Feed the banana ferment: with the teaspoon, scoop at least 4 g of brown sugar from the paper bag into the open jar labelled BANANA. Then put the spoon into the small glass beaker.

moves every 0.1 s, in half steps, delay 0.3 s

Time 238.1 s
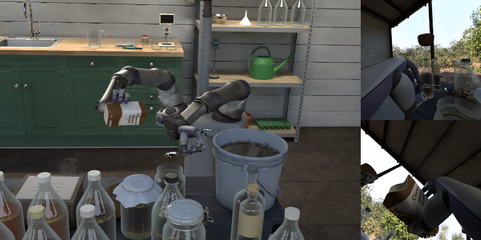C521 R448638626505511401514402490078t518501637i527597639m505593638r484596634 L515667593504562421428556541000t518459612i524442613m505463601r489472577

hold
hold
hold
hold
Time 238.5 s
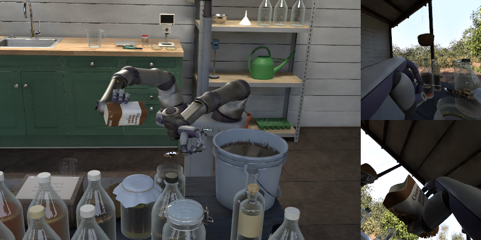C521 R448638626505511401514402490078t518501637i527597639m506593638r484596634 L515667593504562421428556541000t518459612i524442613m506463601r489472577

hold
hold
hold
hold
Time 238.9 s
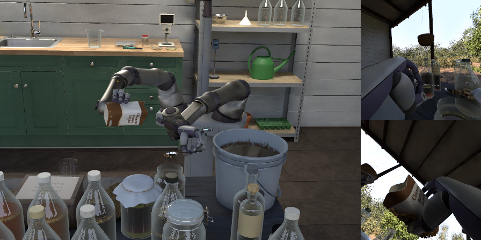C521 R448638626505511401514402490078t518501637i527597639m506593638r484596634 L515667593504562421428556541000t518459612i524442613m505463601r489472577

hold
hold
hold
hold
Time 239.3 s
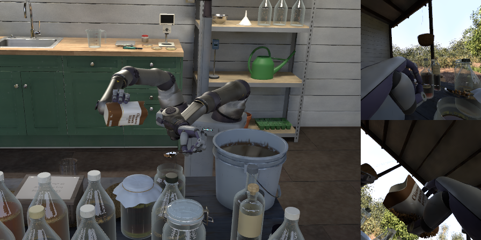C521 R448638626505511401514402490078t518501637i527597639m505593638r484596634 L515667593504562421428556541000t518459612i524442613m505463601r489472577

hold
hold
hold
hold
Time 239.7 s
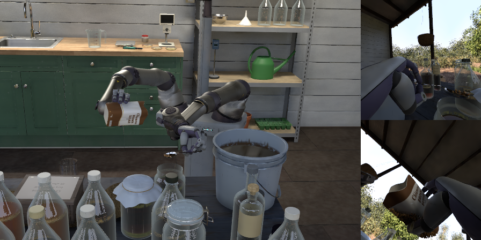C521 R448638626505511401514402490078t518501637i527597639m505593638r484596634 L515667593504562421428556541000t518459612i524442613m506463601r489472577

hold
hold
hold
hold
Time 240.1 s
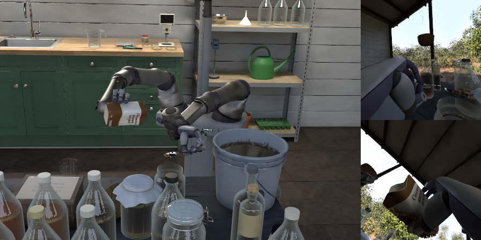C521 R448638626505511401514402490078t518501637i527597639m505593638r484596634 L515667593504562421428556541000t518459612i524442613m506463601r489472577

hold
hold
hold
hold
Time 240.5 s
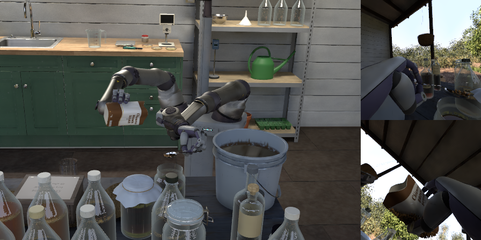C521 R448638626505511401514402490078t518501637i527597639m505593638r484596634 L515667593504562421428556541000t518459612i524442613m506463601r489472577

hold
hold
hold
hold
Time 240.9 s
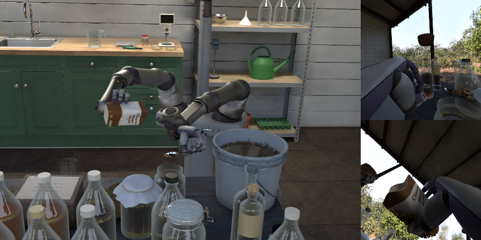C521 R448638626505511401514402490078t518501637i527597639m505593638r484596634 L515667593504562421428556541000t518459612i524442613m505463601r489472577

hold
hold
hold
hold
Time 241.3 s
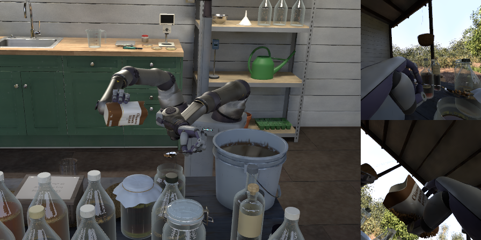C521 R448638626505511401514402490078t518501637i527597639m505593638r484596634 L515667593504562421428556541000t518459612i524442613m506463601r489472577

hold
hold
hold
hold
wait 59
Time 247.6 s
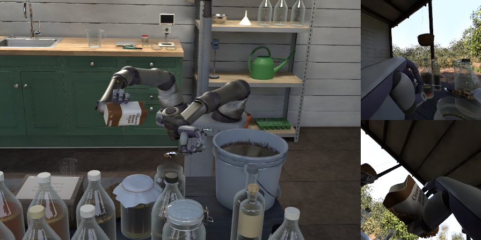C521 R448638626505511401514402490078t518501637i527597639m506593638r484596634 L515667593504562421428556541000t518459612i524442613m506463601r489472577

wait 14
L500498500501502497500
L502496499500502491500
L501492497500504485500
L498492496501506478500
L500486496502508471500
L498486496502510466500
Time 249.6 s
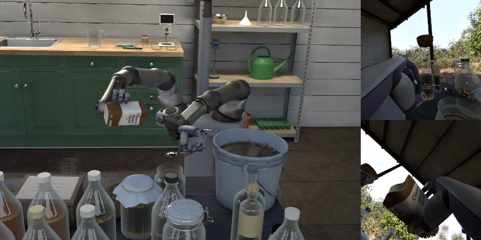C521 R448638626505511401514402490078t518501637i527597639m505593638r484596634 L515667593506562421431559542000t518459612i524442613m506463601r489472577

L497482495501510464500
L495484494501510464500
L491486495499510465500
L491486495499510465500
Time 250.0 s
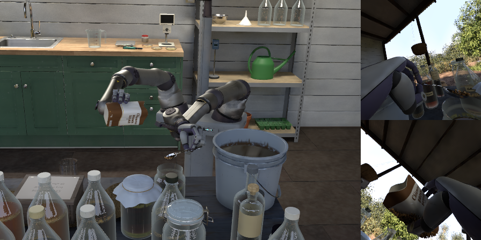C521 R448638626505511401514402490078t518501637i527597639m506593638r484596634 L515664592515560422449573546000t518459612i524442613m506463601r489472577

L489486494502510466500
L489486494502510466500
L487486495500510467500
L487486495499510470500
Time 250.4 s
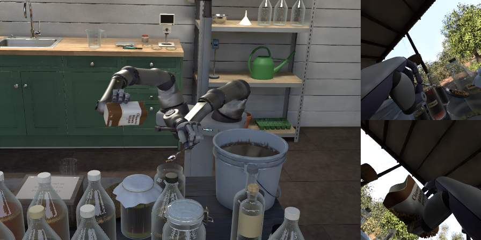C521 R448638626505511401514402490078t518501637i527597639m506593638r484596634 L514661591524556421474583550000t518459612i524442613m506463601r489472577

L485486496500508471500
L484488494502508471500
L482490495502510471500
L485490496500510471500
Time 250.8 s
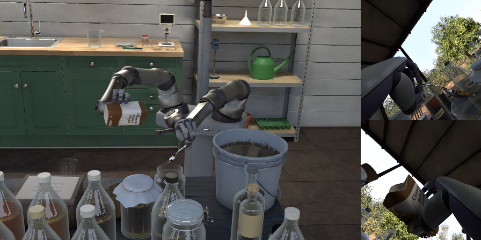C521 R448638626505511401514402490078t518501637i527597639m505593638r484596634 L511657590532549419499586551000t518459612i524442613m505463601r489472577

L482492495500508471500
L482492495500508471500m500499502
L483494497501508473500
L488494497501506479500m500500502
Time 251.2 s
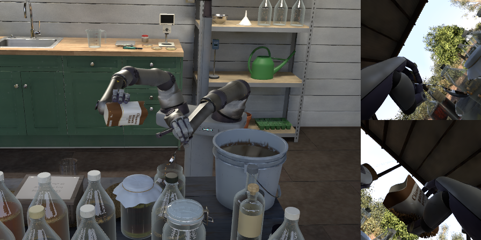C521 R448638626505511401514402490078t518501637i527597639m505593638r484596634 L508655589537542417521583552000t518459612i524442613m505463601r489472577

L488498499500504487500
L493498499498504492500
L497500499500502496500m500499502
hold
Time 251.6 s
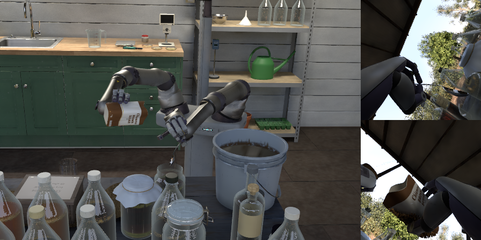C521 R448638626505511401514402490078t518501637i527597639m505593638r484596634 L505653588540536416538577551000t518459612i524442613m505464601r489472577

hold
hold
hold
hold
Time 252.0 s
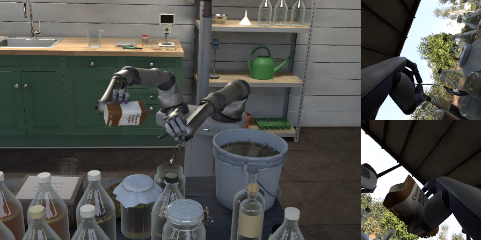C521 R448638626505511401514402490078t518501637i527597639m506593638r484596634 L504653588540535415541576551000t518459612i524442613m506464601r489472577

hold
hold
hold
hold
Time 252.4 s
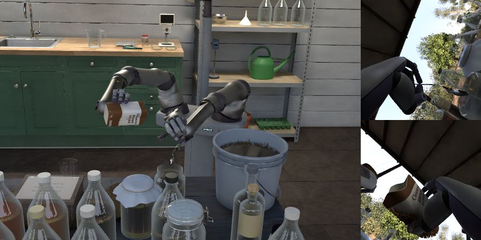C521 R448638626505511401514402490078t518501637i527597639m505593638r484596634 L504653588540535415541576551000t518459612i524442613m505464601r489472577

hold
hold
hold
hold
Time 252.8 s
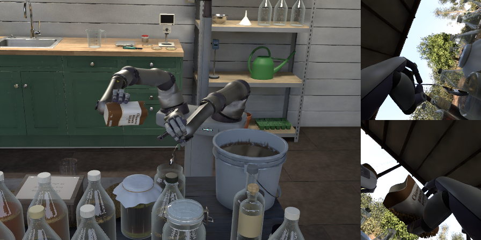C521 R448638626505511401514402490078t518501637i527597639m506593638r484596634 L504653588540535415541576551000t518459612i524442613m505464601r489472577

hold
hold
hold
hold
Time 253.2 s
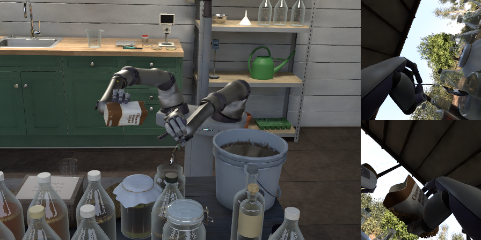C521 R448638626505511401514402490078t518501637i527597639m505593638r484596634 L504653588540535415541576551000t518459612i524442613m506464601r489472577

hold
hold
L500496504500498504500
R501500502 L500492513502496510500
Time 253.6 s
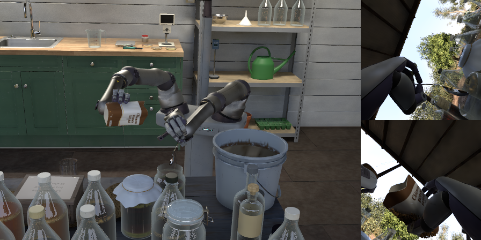C521 R448638626505511401514402490078t518501637i527597639m506593638r484596634 L504653588540535415541576551000t518459612i524442613m506464601r489472577

R502498504 L498484525505494520500
R503498505 L501480535508490527500
R501498506 L501480544509488529500
R502498508 L503482549509488533500
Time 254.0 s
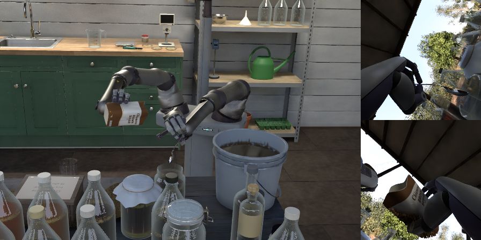C521 R448638626505511401514402490078t518501637i527597639m505593638r484596634 L504652590540538416536578552000t518459612i524442613m506464601r489472577

R502498508 L502484552508488536500
R503498507 L503486554509488533500
R502498508 L502488556509488533500
R503498505 L503490558510486535500
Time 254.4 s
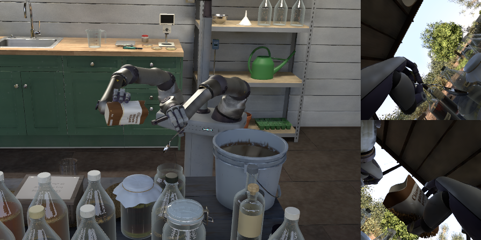C521 R448638628505511401514402490078t518501637i527597639m506593638r484596634 L504648600535551422512580558000t518459612i524442613m505464601r489472577

R502500504 L503494558510486535500
L502494561508488536500
L499494560507488534500
L496494562509488533500m500498503
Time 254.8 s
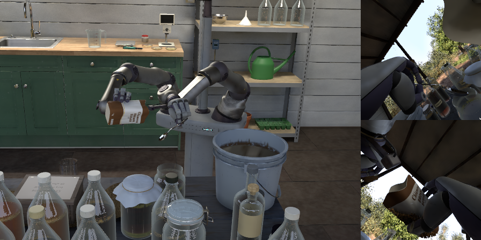C521 R449638629505511401514402490078t518501637i527597639m506593638r484596634 L504647612527564428486577563000t518459612i524442613m505464601r489472577

L491494561508488536500
L486492560508488536500
L479494554506490532500
L473494546506492528500
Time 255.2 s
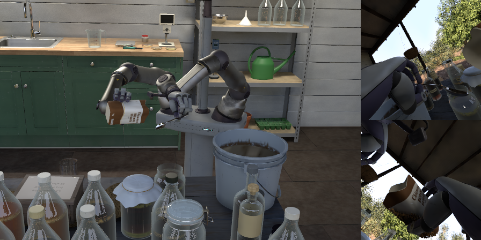C521 R449638629505511401514402490078t518501637i527597639m506593638r484596634 L504646626515573433461567564000t518459612i524442613m506463601r489472577

L464496528505496520500
L456496510503500512500
L452500492503504501500
L454502482502506495500
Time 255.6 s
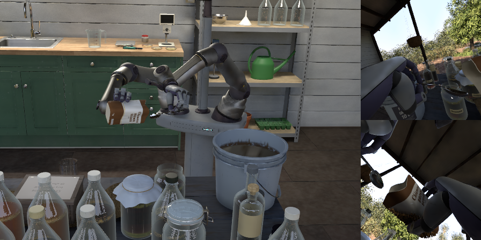C521 R449638629505511401514402490078t518501637i527597639m506593638r484596634 L498644637501577437443553563000t518459612i524442613m505463601r489472577

L455506479500506496500
L456504481498504496500
L461504483498504496500
L465502486
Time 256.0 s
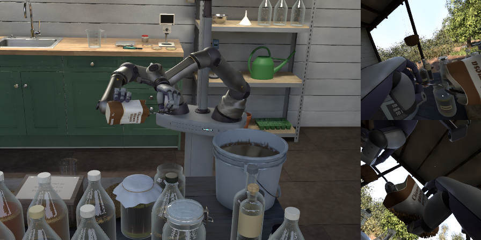C521 R449638629505511401514402490078t518501637i527597639m506593638r484596634 L488645635499579438444551566000t518459612i524442613m505463601r489472577

L469500486500502500500
L470502488
L475502489500502504500m500499502
L479504492498502510500m500500502
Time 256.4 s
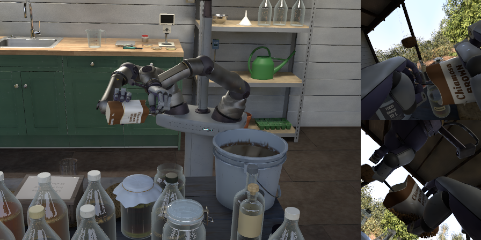C521 R449638629505511401514402490078t518501637i527597639m506593638r484596634 L480645631499578438447552567000t518459612i524442613m505463601r489472577

L487506495497500517500
L493510499495500522500
L504508503493498528500
L510508507490496531500m500499502
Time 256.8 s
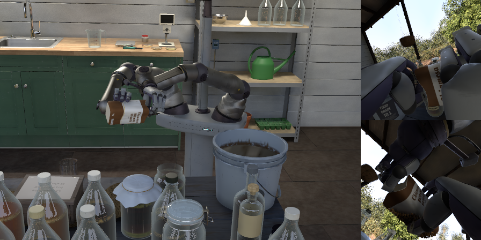C521 R449638629505511401514402490078t518501637i527597639m505593638r484596634 L474646629495578438445550567000t518459612i524442613m506463601r489472577

L514504511489494529500m500498503
L517500512490492522500
L521494512492490515500
L526492512491488509500
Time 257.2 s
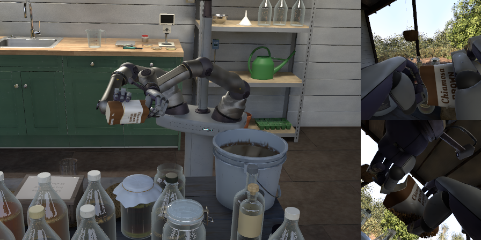C521 R449638629505511401514402490078t518501637i527597639m505593638r484596634 L475648630481571433434541563000t518459612i524442613m505464601r489472577

L530492517492488502500
L533492520496488497500
L534494522497488493500
L538496524494484492500
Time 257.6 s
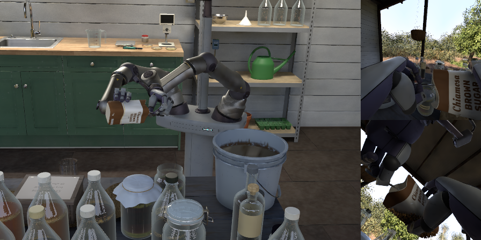C521 R449638629505511401514402490078t518501637i527597639m506593638r484596634 L479646633479564426426539554000t518459612i524442613m505463602r489472577

L539496526493480490500
L539496526493480490500
L536502516494482492500
L535508504495484494500
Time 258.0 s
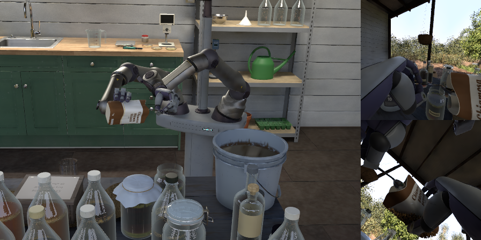C521 R449638629505511401514402490078t518501637i527597639m506593638r484596634 L488645638491561422422545545000t518459612i524442613m506463602r489472577

L534518482496490495500
L533524462
L530530451499502498500
L531530448
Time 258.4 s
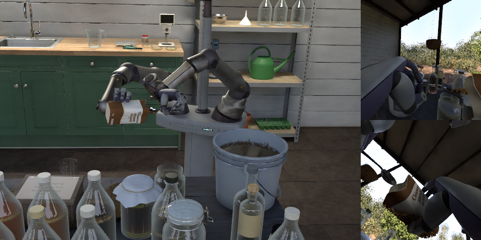C521 R449638629505511401514402490078t518501637i527597639m506593638r484596634 L496645640504558418420551533000t518459612i524442613m505463602r489472577

L530530446500504500500
L531530444500504500500
L527530445500504500500
L523528445499504498500
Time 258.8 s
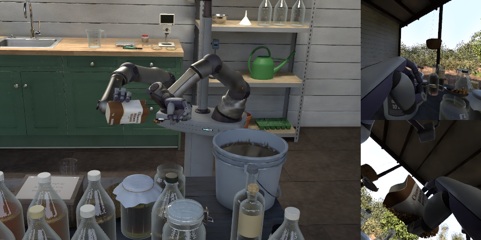C521 R449638629505511401514402490078t518501637i527597639m506593638r484596634 L503652629504557418421552533000t518459612i524442613m506463602r489472577

L521524446501504497500
L517522446503504496500
L515520447503502496500
L510520447502502495500
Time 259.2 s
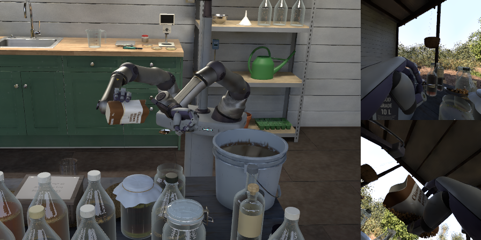C521 R449638629505511401514402490078t518501637i527597639m505593638r484596634 L509658617502558418423553535000t518459612i524442613m505463602r489472577

L512518446502504495500
L511518448503504496500
L510518451503502496500
L509516454502502495500
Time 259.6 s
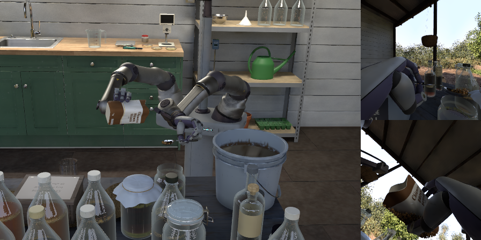C521 R449638629505511401514402490078t518501637i527597639m505593638r484596634 L512663605503560420425555538000t518459612i524442613m506463602r489472577

L506512466
L503508479501502497500
hold
L501500497
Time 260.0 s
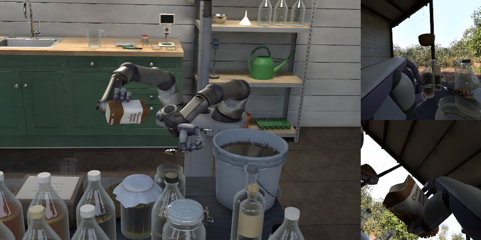C521 R449638629505511401514402490078t518501637i527597639m506593638r484596634 L515667595504562421428556541000t518459612i524442613m505463602r489472577

hold
hold
L500500500
hold
